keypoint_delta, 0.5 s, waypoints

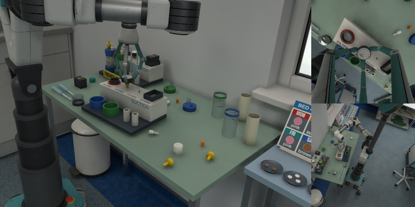R -105 454 1174, -5 100 -4, 83 2 -55, 42, tips 0 -25 199, 25 15 199, -23 15 199. Base. Camera 1394, 1 44 90, 100 -3 0

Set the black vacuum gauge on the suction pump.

R501512499512501493486500509t500513497i481490494m519490494 B500500500
